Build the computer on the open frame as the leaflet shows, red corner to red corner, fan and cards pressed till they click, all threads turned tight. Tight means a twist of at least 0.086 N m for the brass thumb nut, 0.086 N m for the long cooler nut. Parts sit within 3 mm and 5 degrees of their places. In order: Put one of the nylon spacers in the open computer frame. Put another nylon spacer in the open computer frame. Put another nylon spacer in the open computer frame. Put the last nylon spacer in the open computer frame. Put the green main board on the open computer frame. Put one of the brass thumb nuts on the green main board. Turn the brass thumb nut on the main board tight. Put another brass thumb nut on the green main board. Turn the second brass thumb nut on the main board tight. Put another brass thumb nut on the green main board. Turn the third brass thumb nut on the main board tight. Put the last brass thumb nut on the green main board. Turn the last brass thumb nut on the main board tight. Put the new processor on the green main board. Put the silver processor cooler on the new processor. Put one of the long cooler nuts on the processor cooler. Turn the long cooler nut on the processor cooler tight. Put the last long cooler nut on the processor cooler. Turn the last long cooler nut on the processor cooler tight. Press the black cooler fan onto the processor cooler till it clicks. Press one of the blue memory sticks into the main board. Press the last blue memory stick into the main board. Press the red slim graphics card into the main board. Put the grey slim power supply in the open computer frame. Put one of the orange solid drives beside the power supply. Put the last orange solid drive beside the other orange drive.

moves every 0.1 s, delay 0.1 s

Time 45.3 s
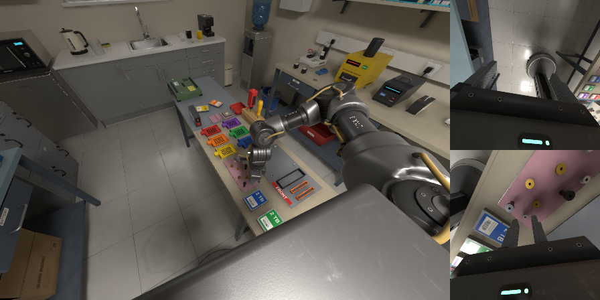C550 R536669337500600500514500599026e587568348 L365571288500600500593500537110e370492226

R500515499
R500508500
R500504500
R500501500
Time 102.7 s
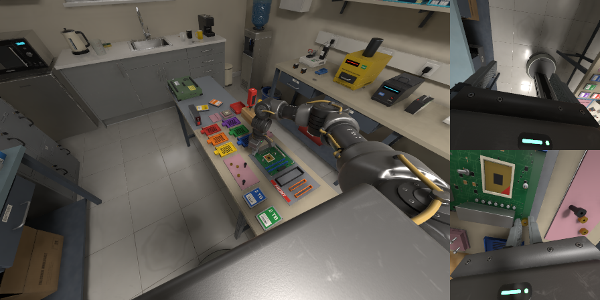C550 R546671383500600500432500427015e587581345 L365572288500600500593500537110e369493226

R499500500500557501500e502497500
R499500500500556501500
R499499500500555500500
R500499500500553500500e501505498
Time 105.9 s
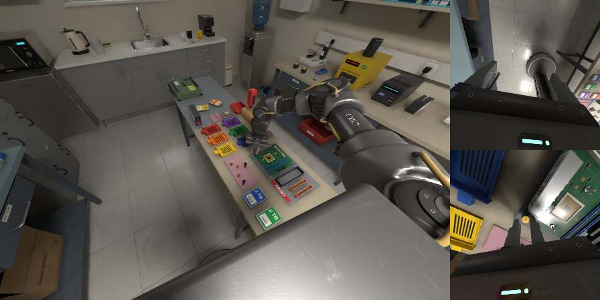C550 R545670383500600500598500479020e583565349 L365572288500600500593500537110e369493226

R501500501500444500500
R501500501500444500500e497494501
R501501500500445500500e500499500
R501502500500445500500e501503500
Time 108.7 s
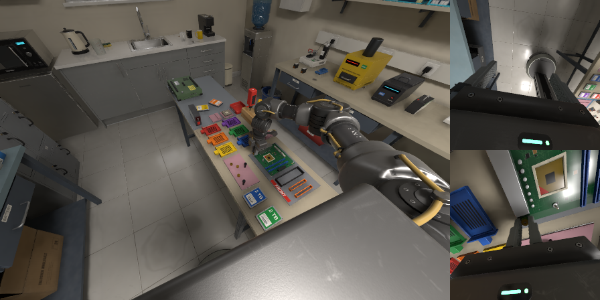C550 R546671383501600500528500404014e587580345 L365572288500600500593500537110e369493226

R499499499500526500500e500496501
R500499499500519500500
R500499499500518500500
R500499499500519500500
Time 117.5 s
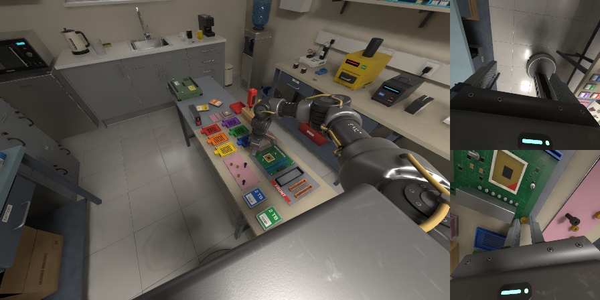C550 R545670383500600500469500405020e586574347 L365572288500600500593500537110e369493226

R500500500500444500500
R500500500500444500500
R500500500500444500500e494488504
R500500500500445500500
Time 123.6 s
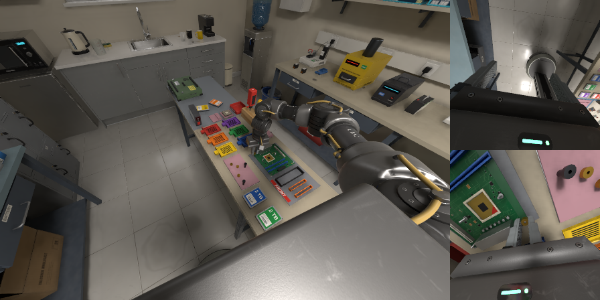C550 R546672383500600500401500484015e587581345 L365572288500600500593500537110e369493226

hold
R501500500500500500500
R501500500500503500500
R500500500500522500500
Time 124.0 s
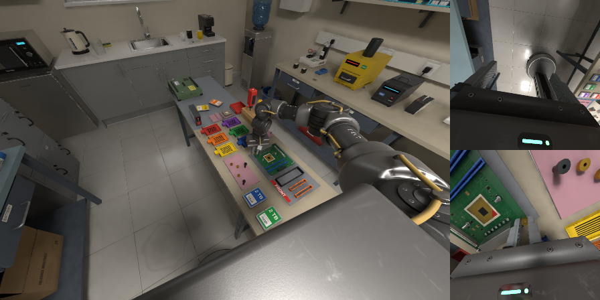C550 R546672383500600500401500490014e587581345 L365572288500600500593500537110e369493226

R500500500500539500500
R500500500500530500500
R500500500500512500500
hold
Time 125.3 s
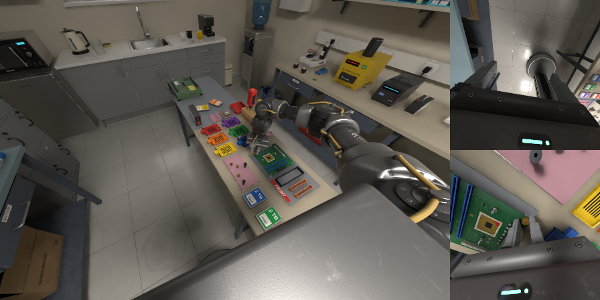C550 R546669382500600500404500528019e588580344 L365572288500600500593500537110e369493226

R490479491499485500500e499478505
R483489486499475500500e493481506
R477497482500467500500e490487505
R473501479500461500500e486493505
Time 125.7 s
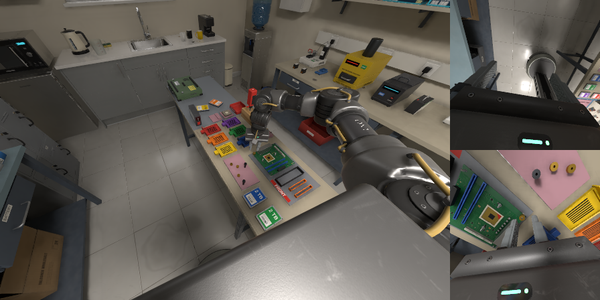C550 R542659379500600500400500505028e588569347 L365572288500600500593500537110e369493226

R471502476500457500500
R470506476500456500500
R473511477500460500500
R477515480500466500500
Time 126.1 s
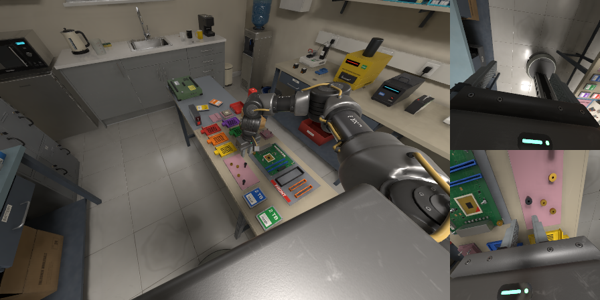C550 R530660370500600500415500447028e581568349 L365572288500600500593500537110e369493226

R481517485500472500500
R488514491500482500500
R493509494499490500500
R498504497500495500500
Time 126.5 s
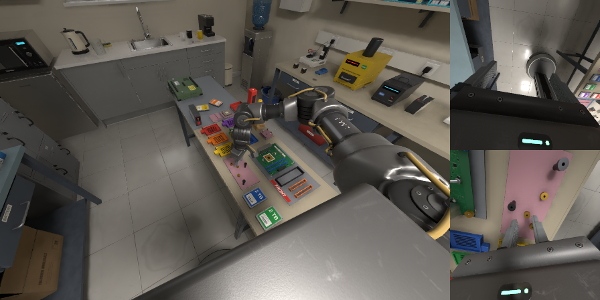C550 R521667363500600500444501417028e574571350 L365572288500600500593500537110e370493226

hold
R500500500
hold
R500500500
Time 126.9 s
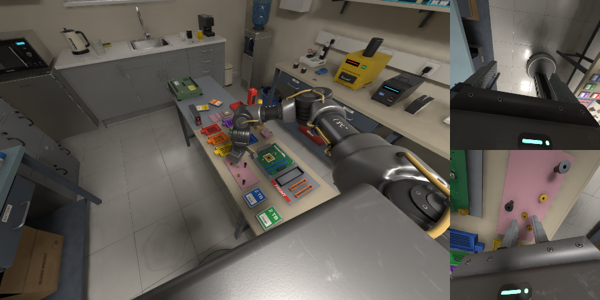C550 R521668362500600500448501415028e573572350 L365572288500600500593500537110e369493226

R500501500500499500500
R501502500499497500500
R501503500499494500500
R501505500500491500500
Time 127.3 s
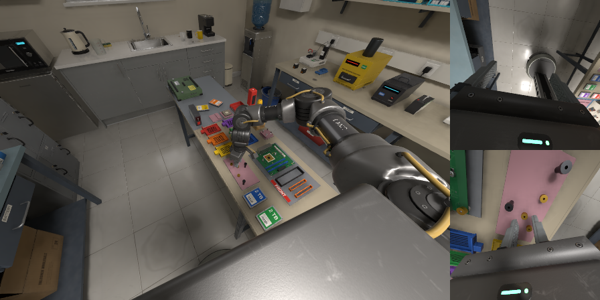C550 R521668363500600500451500413028e573572350 L365572288500600500593500537110e369493226

R500508501500489500500
R500510501500488501500e497501500
R500510500500490501500
R501510500500492500500
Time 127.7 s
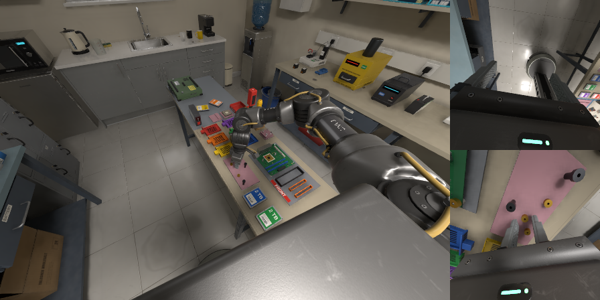C550 R521672363500600499465499406028e572573350 L365572288500600500593500537110e369493226

R501508500500495500500
R500506500
hold
hold
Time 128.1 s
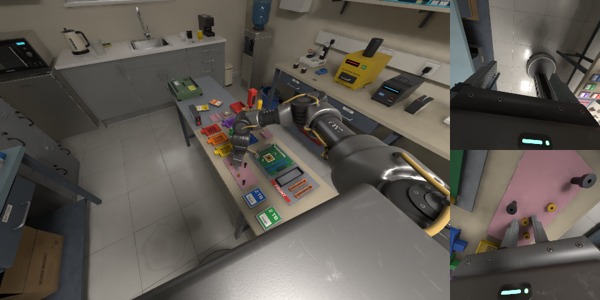C550 R521676363500600499471499404028e571575350 L365572288500600500593500537110e369493226

R500499500500500500482
hold
hold
hold
hold
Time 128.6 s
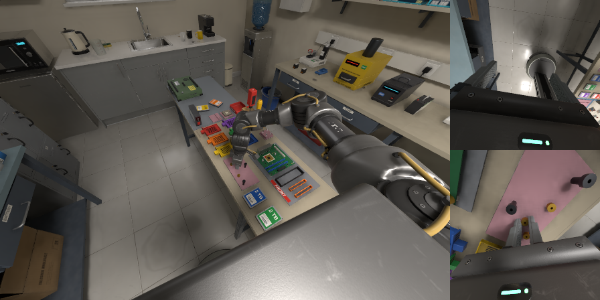C550 R521675363500600499471499404015e571575350 L365572288500600500593500537110e369493226

hold
R500500500500500500494
R500500500500500500504
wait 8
R502483500500498500500
R504466500500496500500
R510465500500490500500
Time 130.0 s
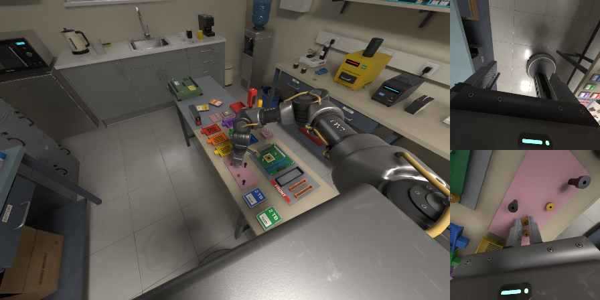C550 R521671363500600500473500404015e572573350 L365572288500600500593500537110e369493226

R517473500500483500500
R527483502500475500500
R535490503500467500500e528484496
R542495503500460500500
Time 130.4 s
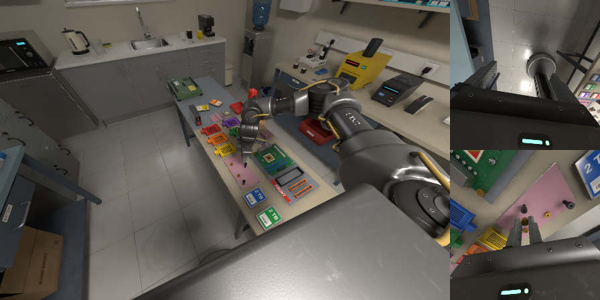C550 R530660363500600500503500400015e581565350 L365572288500600500593500537110e369493226

R544497503500457500500
R547499503500455500500
R546499503500455499500
R546499503500455499500e532490486
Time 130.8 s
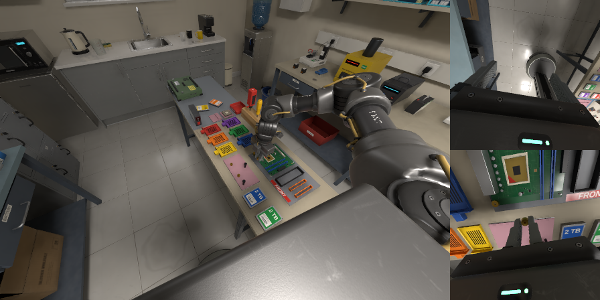C550 R549659364500600500561500421015e596560345 L365572288500600500593500537110e369493226

R546500503500454500500e531489485
R546500504500454500500
R546500504500455500500
R546501503500455500500e530501480
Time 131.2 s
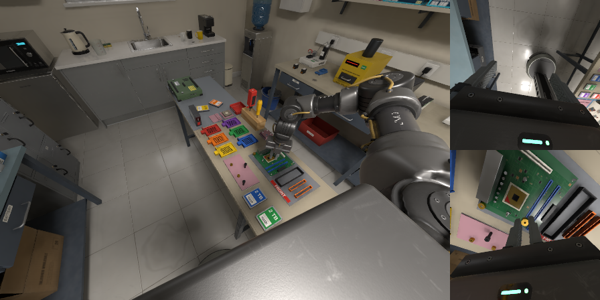C550 R569660366501600500597499477015e609556339 L365573288500600500593500537110e369493226

R545503502500456500500e528503479
R544506503500457500500e523505483
R539509503500460500500e519506483
R532514502501467500500
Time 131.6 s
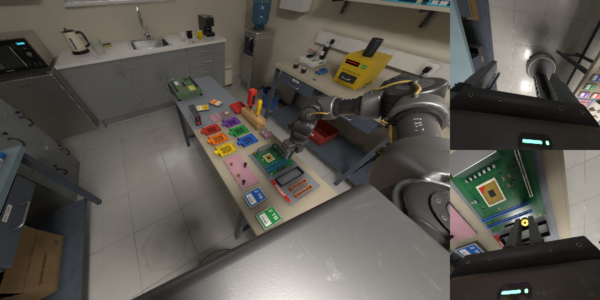C550 R588661367500600500592500539015e621556331 L365572288500600500593500537110e369493226

R525516502501475500500
R516513501500483499500
R508508501500491499500
R503504500500496500500
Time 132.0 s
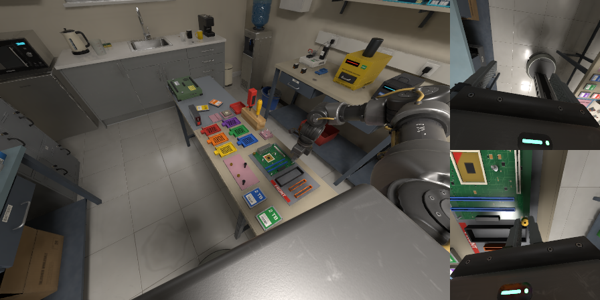C550 R597667367500600500574500567015e624559327 L365572288500600500593500537110e369493226

R501501500
hold
hold
hold
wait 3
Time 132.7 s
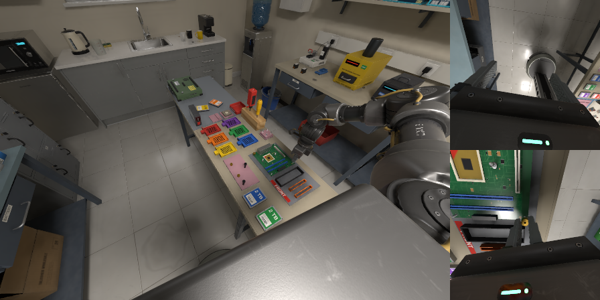C550 R598668367500600500573500569015e625560327 L365572288500600500593500537110e369493226

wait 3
R500501499
R500503499
R500504500
R500504500
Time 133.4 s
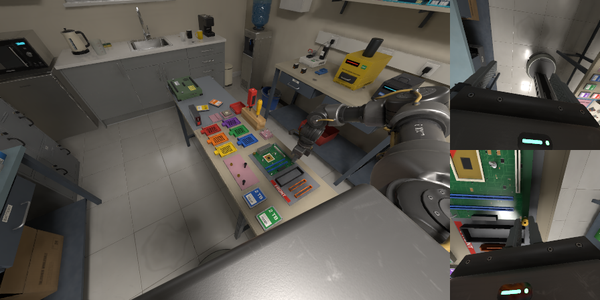C550 R598669367500600500573500569015e624560327 L365572288500600500593500537110e369493226

R500504500
R500504500
R500504500
R500504499
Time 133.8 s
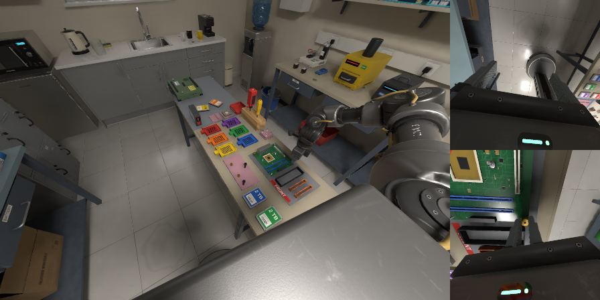C550 R598671367500600500573500569015e624561328 L365572288500600500593500537110e369493226

R500503499
R500500500
hold
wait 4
R500500500500504500500
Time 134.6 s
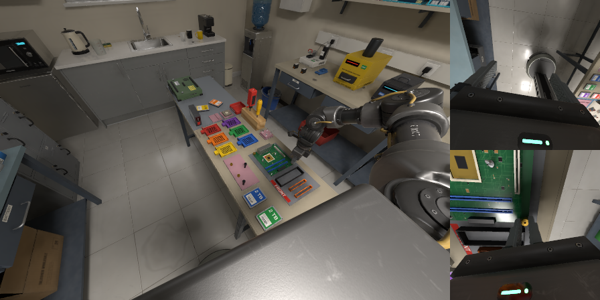C550 R598671367500600500573500569015e624562328 L365572288500600500593500537110e369493226

R500500500500522500500
R500500500500543500500
R500500500500553500500
R500500500500554500500
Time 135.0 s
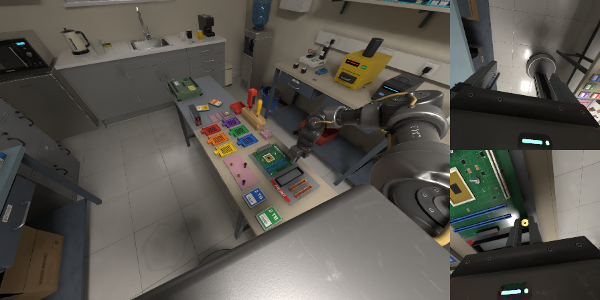C550 R598671367500600500595500532015e624563327 L365572288500600500593500537110e369493226

R499500500500555500500
R499500500500552500500e501501498
R499499500500540500500
R499499500500526500500
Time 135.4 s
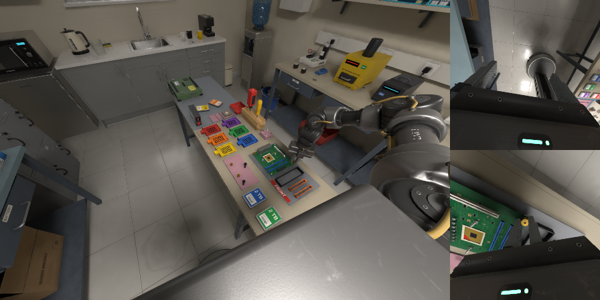C550 R598672367500600500590500457015e624565327 L365572288500600500593500537110e369493226

R499499500500520500500
R499499500500519500500
R499499500500518500500
R499499500500520500500
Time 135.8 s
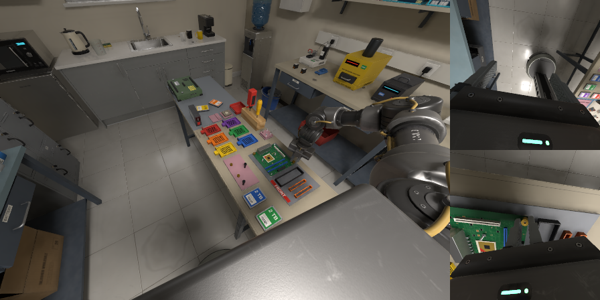C550 R598672367500600500573499432015e625565326 L365573288500600500593500537110e369493226

R499499500500533500500
R499499500500547500500
R499499500500553500500
R499499501500555500500e500501500
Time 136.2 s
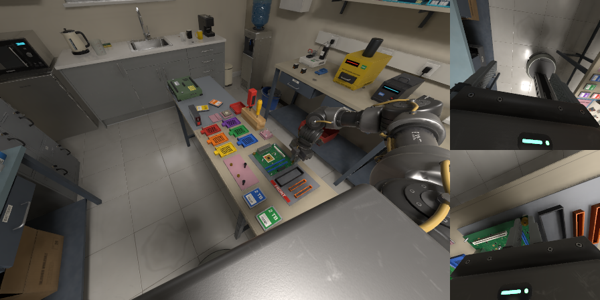C550 R598672367500600500527500404015e625567326 L365573288500600500593500537110e369493226

R499499501500556500500
R499499501500555500500
R500499501500555500500
R500499501500555500500
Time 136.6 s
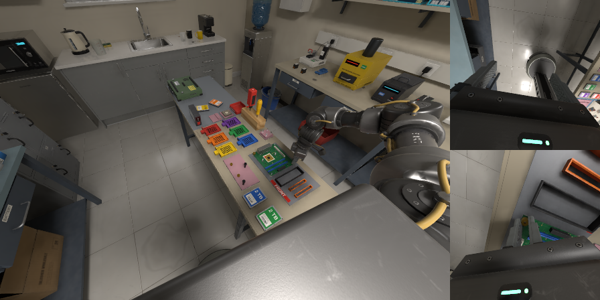C550 R598671367500600499447499415015e625568325 L365572288500600500593500537110e369493226

R500499501501555500500
R500499501501556500500e501502499
R500499501500555500500
R500499501500554500500
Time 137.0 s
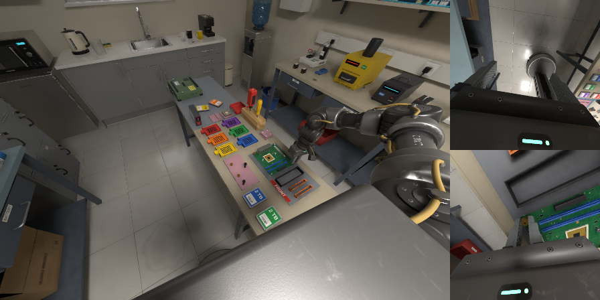C550 R598671367500600499402500480015e626570324 L365572288500600500593500537110e369493226

R500499501501555500500
R500499501501552500500
R500499501501533500500
hold
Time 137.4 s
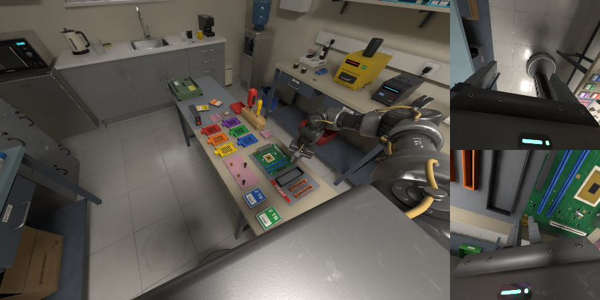C550 R598671367499600500415500553015e627571323 L365572288500600500593500537110e369493226

hold
R500499501500500500500
hold
hold
R500500500500500500500
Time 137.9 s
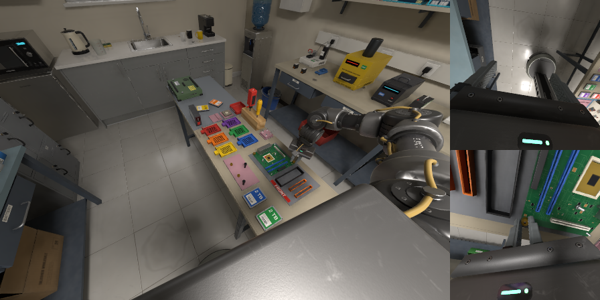C550 R598671367499600500418500557015e627572323 L365572288500600500593500537110e369493226

hold
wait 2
R500500500501476500510
R500500501501454500506
R500500501500445500500
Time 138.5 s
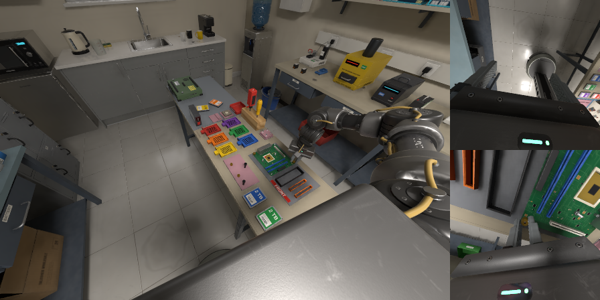C550 R598671367499600500407499537016e627572323 L365572288500600500593500537110e369493226

R500500500500446500500
R500500499500445500500
R500499499500444500500e498493504
R500499499500445500500
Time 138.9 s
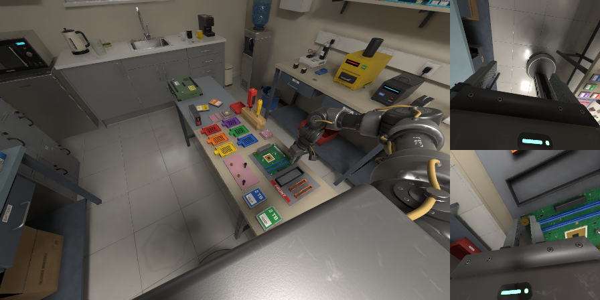C550 R598672367499600500409499458021e627571323 L365572288500600500593500537110e369493226

R500499500500445500500
R500500500500445499500
R500500501500445500500
R500501500500445500500
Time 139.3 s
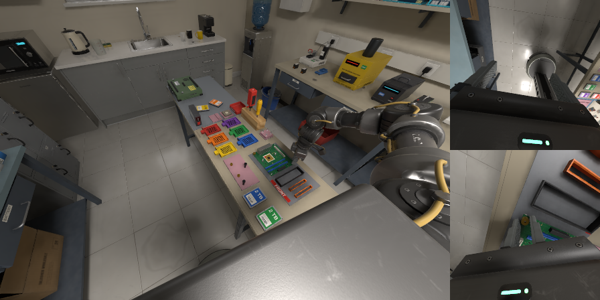C550 R598671367500600500469500405021e626569325 L365572288500600500593500537110e369493226

R500500500500445500500
R500499500500445500500e498494503
R500499500500445500500
R500500500500446500500
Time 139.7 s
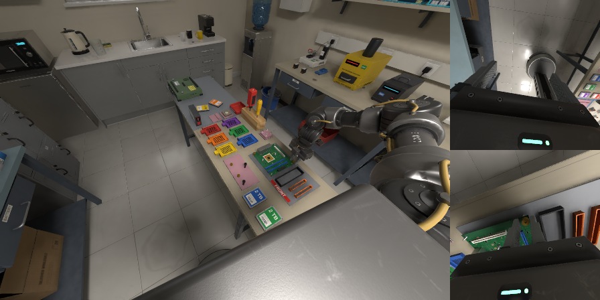C550 R598671367500600499548499412021e625567326 L365572288500600500593500537110e369493226

R500500500500446500500
R500500500500445500500
R501500499500444500500e499494502
R500500500500445501500
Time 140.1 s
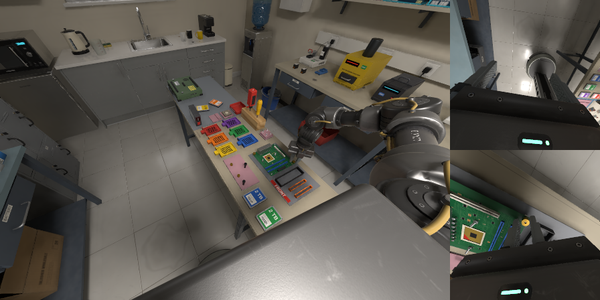C550 R598672367501600500596499474021e625566326 L365572288500600500593500537110e369493226

R500499500500445501500
R500500499500445500500
R500500500500445500500
R499500500500445500500e498493502
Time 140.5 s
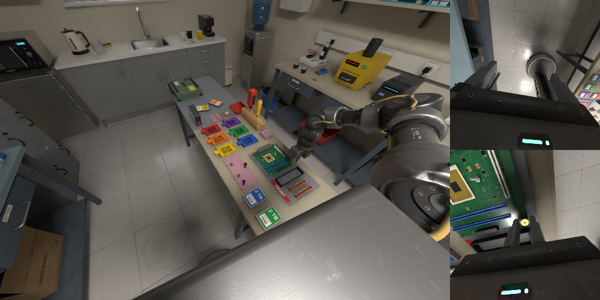C550 R598672367500600500585500552021e624564327 L365573288500600500593500537110e369493226

R500500500500445500500
R500500500500445500500
R500500500500445500500
R500499500500444500500
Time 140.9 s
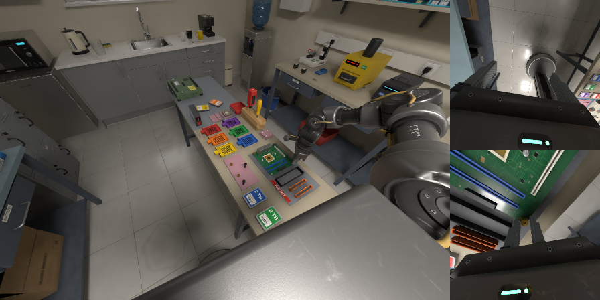C550 R598671367500600500520500598021e624562328 L365572288500600500593500537110e369493226

R500499500500452500489
R500500500500491500500
R500500500500532500500
R500500500500553500500
